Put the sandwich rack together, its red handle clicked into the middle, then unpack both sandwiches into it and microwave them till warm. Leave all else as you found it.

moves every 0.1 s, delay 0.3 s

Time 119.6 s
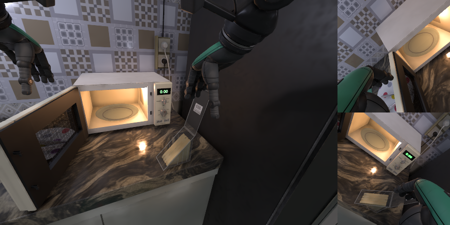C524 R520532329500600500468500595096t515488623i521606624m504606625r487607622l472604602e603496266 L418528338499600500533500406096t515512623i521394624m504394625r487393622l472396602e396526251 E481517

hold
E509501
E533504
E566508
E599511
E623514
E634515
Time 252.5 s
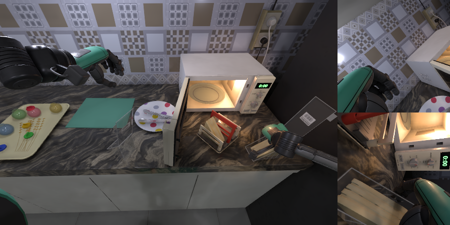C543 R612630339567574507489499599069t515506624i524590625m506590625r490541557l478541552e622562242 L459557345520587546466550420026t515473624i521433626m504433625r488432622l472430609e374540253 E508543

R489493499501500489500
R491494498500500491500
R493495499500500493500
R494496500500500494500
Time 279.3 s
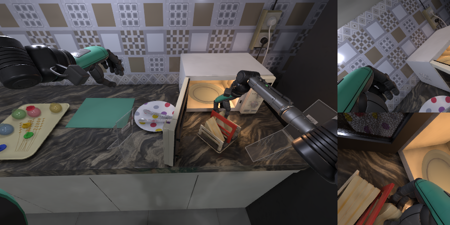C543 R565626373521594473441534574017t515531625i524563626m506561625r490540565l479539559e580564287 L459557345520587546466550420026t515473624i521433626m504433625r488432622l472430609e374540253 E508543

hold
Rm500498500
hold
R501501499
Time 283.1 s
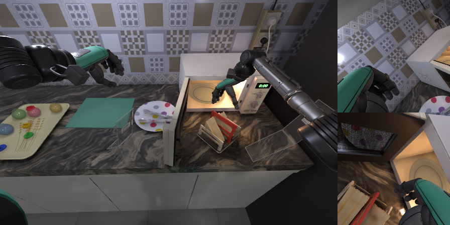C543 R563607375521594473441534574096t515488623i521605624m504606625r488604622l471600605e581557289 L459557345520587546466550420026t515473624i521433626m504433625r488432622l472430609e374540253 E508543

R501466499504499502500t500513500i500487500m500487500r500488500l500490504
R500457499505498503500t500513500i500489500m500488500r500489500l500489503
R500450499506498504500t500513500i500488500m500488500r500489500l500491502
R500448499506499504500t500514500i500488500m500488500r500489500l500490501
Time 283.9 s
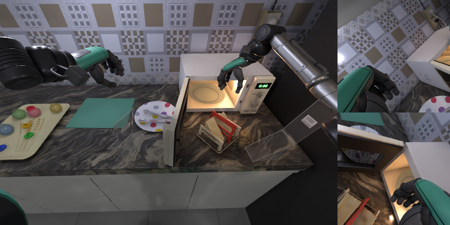C543 R563581375516598485437522575046t515517624i521577625m504580625r488583622l472582609e589550287 L459557345520587546466550420026t515473624i521433626m504433625r488432622l472430609e374540253 E508543

R500449499506498504500t500502500m500496500r500495500l500497500
R500450498506499504500t500503499i500496499m500499499
R500458499505499503500t500499500i500499500m499500500r500499500
R500469499504499502500t500503500i500498500m500499500r500499500e501483500
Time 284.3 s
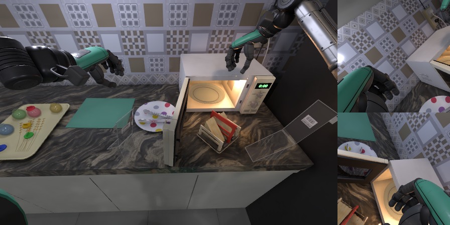C543 R563562375511599494434512574030t515525624i521569625m504569625r488571622l472571609e591544287 L459557345520587546466550420026t515473624i521433626m504433625r488432622l472430609e374540253 E508543

R500482500t501509498i500495499m500497500
R501493500t500499500i500501500m500500501
Rt500497500m500501500
Rt499495501m500501500
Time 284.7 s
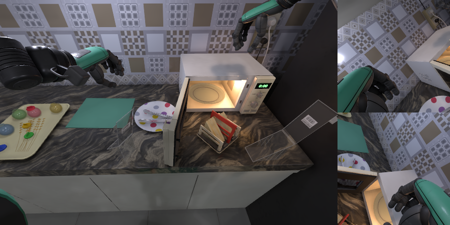C543 R563544375506600501433503574027t515526624i521567625m504568625r488569622l472570609e591537288 L459557346520587546466550420026t515473624i521433626m504433625r488432622l472430609e374540253 E508543

Rt500499501
R500501500
R499504501501500502500
R497509504501501504500
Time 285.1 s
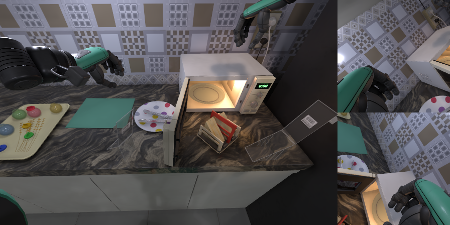C543 R563542375506600502433503574026t515526624i521567625m504567625r488568622l472570609e591536288 L459557345520587546466550420026t515473624i521433626m504433625r488432622l472430609e374540253 E508543

R496514506502503506500
R494520508502504509500
R494525509503505512500
R492530509503506514500e509528492
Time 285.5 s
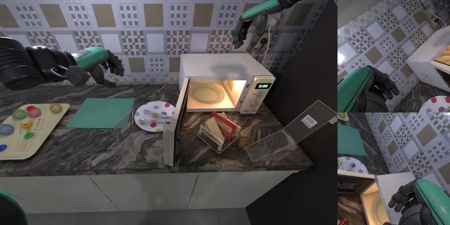C543 R562545376502600503433499575026t515526625i521567625m504567625r488568622l472570609e591537287 L459557346520587546466550420026t515473624i521433626m504433625r488432622l472430609e374540253 E508543

R492533508503507516500e511530489
R492535506503508518500e511534485
R494535504503510520500e511537482
R494536502502512522500e511537478
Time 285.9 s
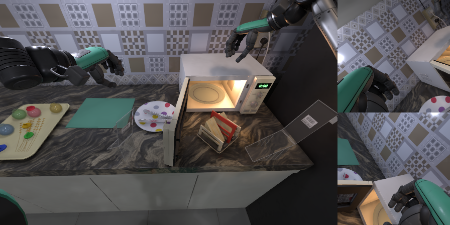C543 R558556380484598507441485579026t515527625i521567625m504567625r488568622l472570609e594547285 L459557345520587546466550420026t515473624i521433626m504433625r488432622l472430609e374540253 E508543

R496536499502513524500e511538473
R499534495502514525500e511537469
R503533491501515526500e510536465
R506531487501516526500e510533462
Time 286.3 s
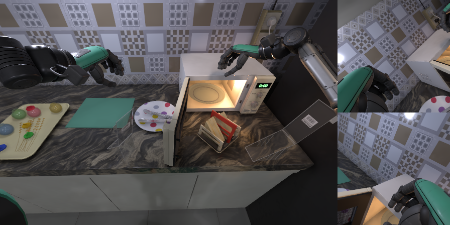C543 R554571382457589515462467586026t515527625i521567625m504567625r488568622l472570609e598562278 L459557345520587546466550420026t515473624i521433626m504433625r488432622l472430609e374540253 E508543

R509528483500516526500e510529459
R511526480500516526500e509525458
R514523477499516526500e508520457
R516521474499517525500e507515456
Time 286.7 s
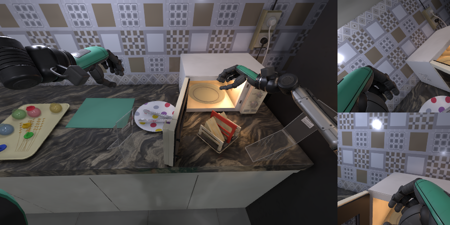C543 R555584378432567529497457590026t515527625i521567625m504567625r488568622l472570609e603577263 L459557345520587546466550420026t515473624i521433626m504433625r488432622l472430609e374540253 E508543

R518519472499517524500e506511457
R518517471499515522500e505507460
R518515471499514521500e504503463
R517512472499514519500e504501466
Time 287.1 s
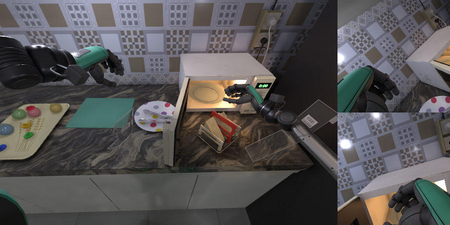C543 R561592368421539548535464587026t515527625i521567625m504567625r488568622l472570609e607586244 L459557345520587546466550420026t515473624i521433626m504433625r488432622l472430609e374540253 E508543

R516511473499513517500e504499469
R514508474500512515500e503497473
R513508477499510514500e502497477
R511506480499509512500e502496481
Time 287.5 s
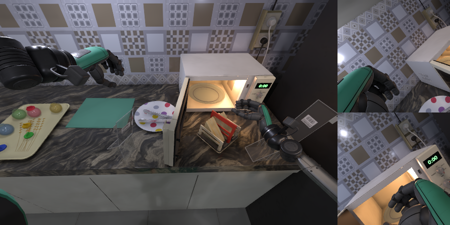C543 R569597357425517564561481577026t515527625i521567625m504567625r488568622l472570609e610587228 L459557345520587546466550420026t515473624i521433626m504433625r488432622l472430609e374540253 E508543

R509505483499507509500e502496485
R507503487500505506500e501497488
R504502491500504505500e501498492
R502501495e501499496
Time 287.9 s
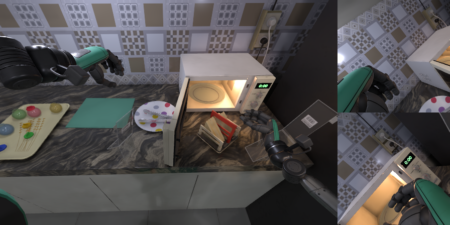C543 R575600347434504575575495566026t515527625i521567625m504567625r488568622l472570609e612585218 L459557346520587546466550420026t515473624i521433626m504433625r488432622l472430609e374540253 E508543

R501501498e500500499
hold
hold
hold
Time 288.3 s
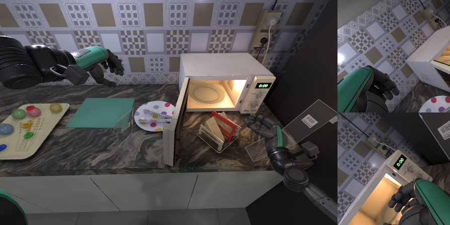C543 R577600344437501578578500563026t515527625i521567625m504567625r488568622l472570609e612584214 L459557345520587546466550420026t515473624i521433626m504433625r488432622l472430609e374540253 E508543

R499508500
R500518500
R501529500
R500536500
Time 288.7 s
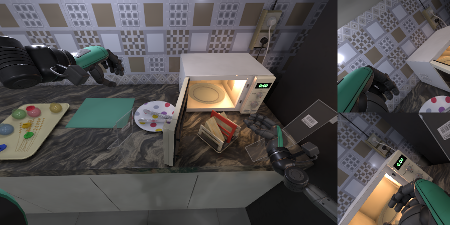C543 R577602344437501578578500563026t515527625i521567625m504567625r488568622l472570609e612585214 L459557345520587546466550420026t515473624i521433626m504433625r488432622l472430609e374540253 E508543

R500532500
R500522500
R500511499
hold
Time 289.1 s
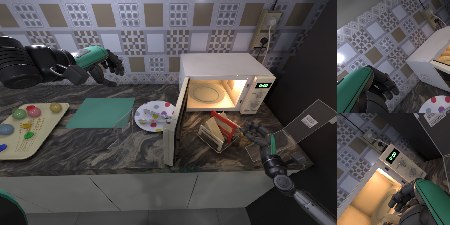C543 R577615344437500578578500563026t515527625i521567625m504567625r488568622l472570609e607590215 L459557345520587546466550420026t515473624i521433626m504433625r488432622l472430609e374540253 E508543

hold
hold
R494502506500501500500
R488504513e488512510
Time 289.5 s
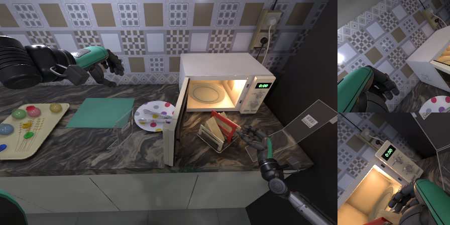C543 R577618344437501578578500563026t515527625i521567625m504567625r488568622l472570609e607590216 L459557345520587546466550420026t515473624i521433626m504433625r488432622l472430609e374540253 E508543

R483504519500501500500e485514515
R483503522
R482503523
R483502522
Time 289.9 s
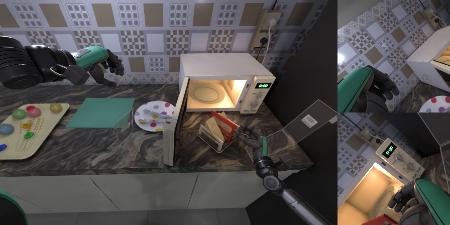C543 R573619347438500578578499562026t515527625i521567625m504567625r488568622l472570609e604593218 L459557346520587546466550420026t515473624i521433626m504433625r488432622l472430609e374540253 E508543

R485502519
R489502515
R491501512
R492501511
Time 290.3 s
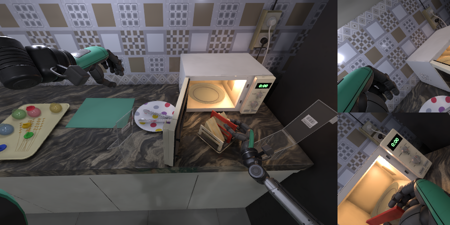C543 R566620357438500579579499562026t515527625i521567625m504567625r488568622l472570609e597599226 L459557345520587546466550420026t515473624i521433626m504433625r488432622l472430609e374540253 E508543

R495501507
hold
hold
Rt500504500i500498500m500498500r500497500l500497500
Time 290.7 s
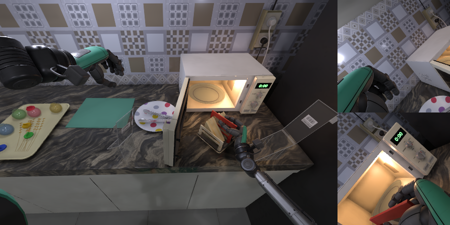C543 R562621362438500579579499562026t515527625i521567625m504567625r488568622l472570609e592601231 L459557345520587546466550420026t515473624i521433626m504433625r488432622l472430609e374540253 E508543

Rt500506500i500496500m500495500r500494500l500495500
Rt500506500i500496500l500494500
Rt500505500i500495500m500495500r500494500l501494500
Rt500505500i500495500m500495500r500494500l501494500
Rt500505500i500495500m500495500r500494500l500494500
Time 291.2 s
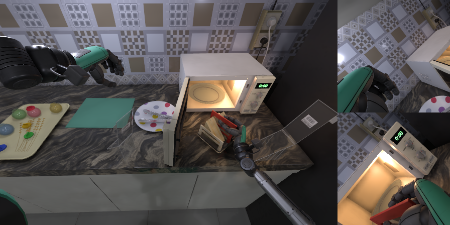C543 R562621362438501579579499562021t515530625i521566625m504565625r488565622l472567609e592601232 L459557345520587546466550420026t515473624i521433626m504433625r488432622l472430609e374540253 E508543

Rt500505500i500495500m500495500r500494500l500495500
Rt500500499i500495500m500495500r500494500l500494500
Rt500500499i500495500m500495500l500495500
Ri500495500m500495500
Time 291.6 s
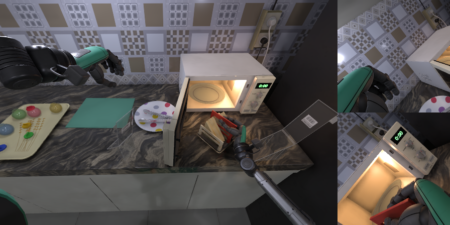C543 R562621362438501579579499562009t515535625i521560625m504559625r488557622l473560609e592601231 L459557345520587546466550420026t515473624i521433626m504433625r488432622l472430609e374540253 E508543

Rt500504499i500499499m500500499r500497499l500497500
Rt501517494i499493496m500498498
Rt503530487i499487493m500495496
Rt505535482i499483492m501492496l501498499
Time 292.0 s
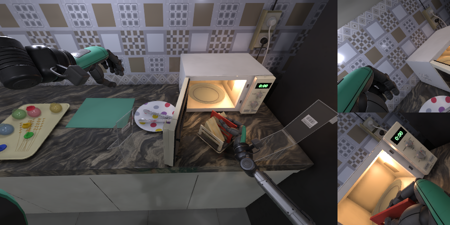C543 R562621362438501579579499562003t515535624i521554626m504553625r488552622l472553610e592601231 L459557345520587546466550420026t515473624i521433626m504433625r488432622l472430609e374540253 E508543

Rt504533483
Rl501496498
Ri501482492
R501499500
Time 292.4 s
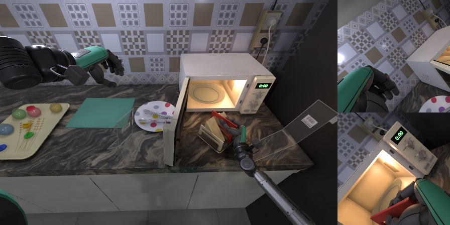C543 R562621362438501579579499562000t515539623i520553624m504551624r488549621l472553610e592601232 L459557345520587546466550420026t515473624i521433626m504433625r488432622l472430609e374540253 E508543

hold
hold
hold
R501499499
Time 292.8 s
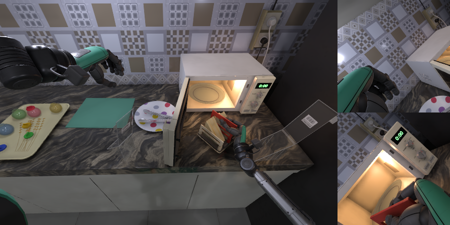C543 R562621362438501579579499562000t516539623i521553625m505551624r488549621l472553609e592601231 L459557345520587546466550420026t515473624i521433626m504433625r488432622l472430609e374540253 E508543

hold
R500495500
R500488500
R500482499500501501500
R499480499500502501500t502528486i498484492m500495497
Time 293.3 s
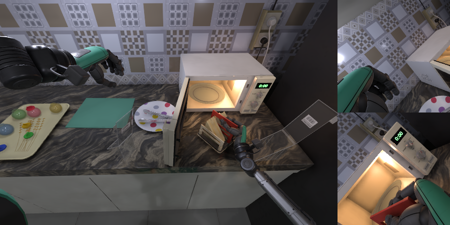C543 R562621362438501579579499562000t516539623i522553625m505551624r488549621l472552609e592601231 L459557345520587546466550420026t515473624i521433626m504433625r488432622l472430609e374540253 E508543

R498476499501506500500t503531484i498482491m500494497
R498473500501511499500
R498477503500515499500l501498500
R498484509500517499500t503531484i500481491
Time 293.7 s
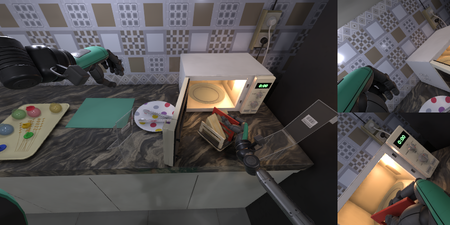C543 R562615362439500580580500561000t516540623i522554625m505551624r488549621l473551609e590603229 L459557345520587546466550420026t515473624i521433626m504433625r488432622l472430609e374540253 E508543

R500490515501518499500
R501496520501518498500
R501498522500517499500
R501499521500516499500t501531484i496482491m500498499l500498499e476500530
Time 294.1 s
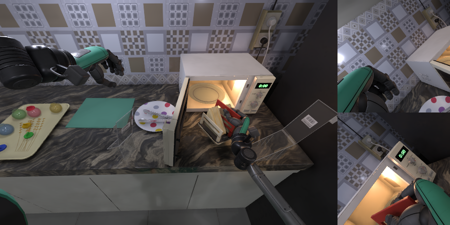C543 R562606364457501590590498543000t516540623i520554625m505551624r488549621l473551609e584605231 L459557345520587546466550420026t515473624i521433626m504433625r488432622l472430609e374540253 E508543

R501499515501512499500e487497524
hold
hold
hold
